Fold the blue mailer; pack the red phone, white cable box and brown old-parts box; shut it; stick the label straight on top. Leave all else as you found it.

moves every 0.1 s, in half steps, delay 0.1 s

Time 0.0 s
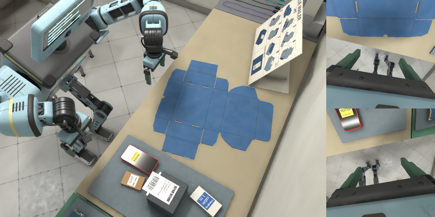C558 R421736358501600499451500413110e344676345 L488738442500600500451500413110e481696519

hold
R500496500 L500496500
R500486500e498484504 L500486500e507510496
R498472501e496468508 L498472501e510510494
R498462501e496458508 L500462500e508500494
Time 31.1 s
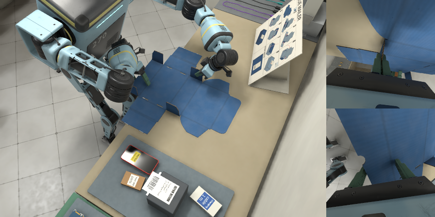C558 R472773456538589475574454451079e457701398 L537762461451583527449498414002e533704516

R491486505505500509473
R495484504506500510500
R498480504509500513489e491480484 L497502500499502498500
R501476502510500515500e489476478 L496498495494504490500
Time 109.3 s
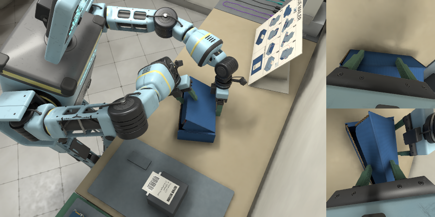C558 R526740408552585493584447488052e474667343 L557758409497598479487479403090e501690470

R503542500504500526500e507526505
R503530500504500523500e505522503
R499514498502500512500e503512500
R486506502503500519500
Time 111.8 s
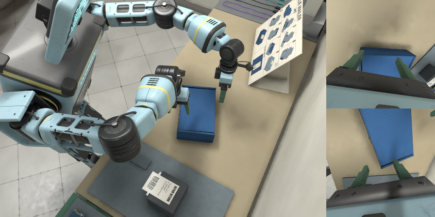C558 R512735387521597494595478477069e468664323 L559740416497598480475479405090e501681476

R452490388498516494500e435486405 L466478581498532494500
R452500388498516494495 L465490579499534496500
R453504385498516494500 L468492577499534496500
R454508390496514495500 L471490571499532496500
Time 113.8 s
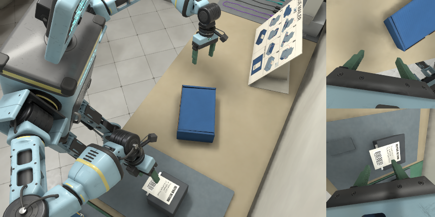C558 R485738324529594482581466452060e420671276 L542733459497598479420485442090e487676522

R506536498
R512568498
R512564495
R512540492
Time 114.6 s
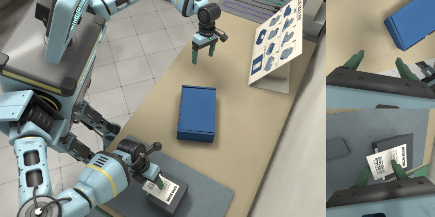C558 R489751322529594482581466452060e425676276 L542733458497598479420485442090e487676522

R504482499
R506484498
R509486495
R510484494
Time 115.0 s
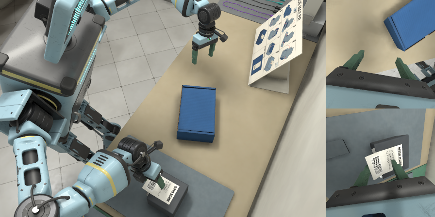C558 R490747322529594482581466452060e424674277 L542733458497598479420485442090e487676522

R512488492
R513492491
R505496496
R493502504500500500480
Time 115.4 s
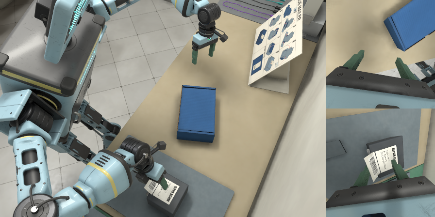C558 R493745320529594482581466452060e424673277 L542733458497598479420485442090e487676522

R488504508
R488506508500500500464
R488506508
R488506508
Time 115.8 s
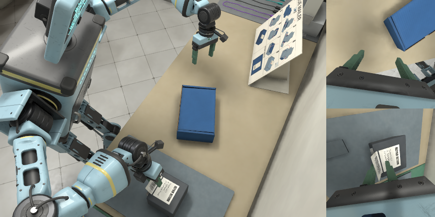C558 R490746321529594482581466452021e424674277 L542733458497598479420485442090e487676522

R493502504
hold
hold
R500500500500500500480
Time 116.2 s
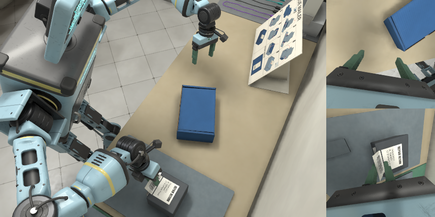C558 R489746322529594482581466452020e424674276 L542733458497598479420485442090e487676522

hold
hold
R500502500
hold
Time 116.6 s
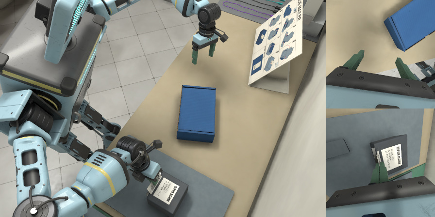C558 R490746322530594482580465452000e423674276 L542733458497598479420485442090e487676522

hold
hold
hold
R497496503
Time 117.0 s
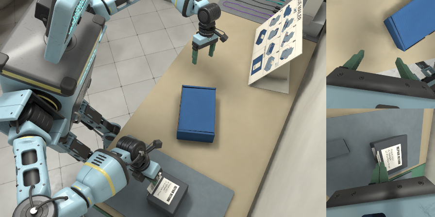C558 R490746322530594482580465452000e424674276 L542733458497598479420485442090e487676522

R498488501
R500472500
R504460499
R509446495
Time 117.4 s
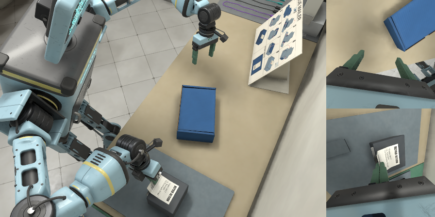C558 R490742322530594482581465452000e423673276 L542733458497598479420485442090e487676522

R513434494e494472505
R515432503499496498500e499468508
R519438523496494495500e514468514
R537462565495490491500e558462537
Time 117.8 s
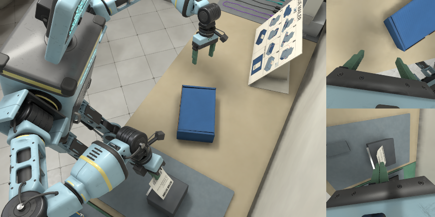C558 R493728322531593482581464454000e422668277 L542733458497598480420485442090e487676522

R555486605492488488500e596458560
R560500617493486485500e606468575
R558504611494486487500e593480573
R554502604496486485500e583486576 L500498500
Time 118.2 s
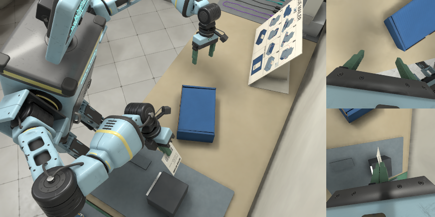C558 R504725344541589481581455463000e439660289 L542733459497598479420485441090e487676522

R554502604494486484500e578488583
R553506602496486485500e571498584
R554506607496486485500e565502586
R552510605497486484500e558506587
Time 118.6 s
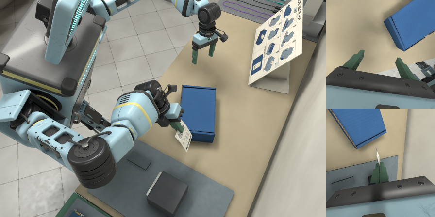C558 R515726367552584482579445473000e456658307 L542733459497598479420485442090e487676522

R554508604497484484500
R554510601497484484500
R554514604497486484500
R555512605497486484500e535524594
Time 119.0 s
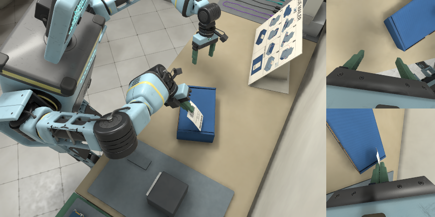C558 R527728390563577486575436484000e468660326 L542733459497598480420485442090e487676522

R552512598497486484500e525520589
R529508559499490490500
R510500518
hold
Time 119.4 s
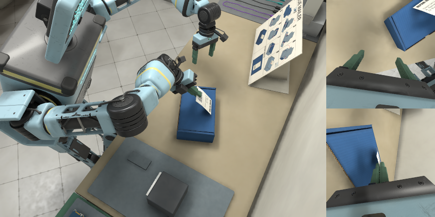C558 R535730407570571490570430490000e473665343 L542733459497598479420485442090e487676522

R502500496
R502504499
R496520495
R489538491500498500500
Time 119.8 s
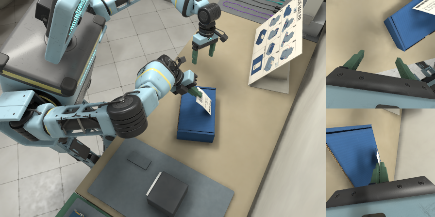C558 R535730406570571490570429490000e473665343 L542733459497598479420485442090e487676522

R484546493
R479544500
R479544503
R481542503e505516509
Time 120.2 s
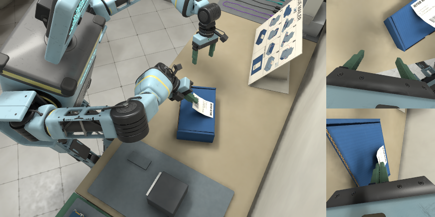C558 R532740405570571491570429491000e474670342 L542733458497598479420485442090e487676522

R486536502
R491526502
R496518501
R497512500500500500513
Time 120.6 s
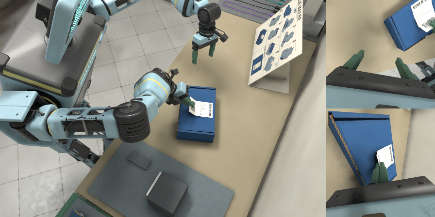C558 R529747406570571491570429491000e475673344 L542733459497598479420485442090e487676522

R497506500
hold
hold
R500498500500500500511
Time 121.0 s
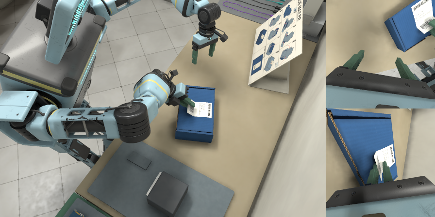C558 R529748406570571491570429491013e476674344 L542733459497598479420485442090e487676522

R494492500
R486484502500500503510
R474486504501500517500
R463488505504500533512
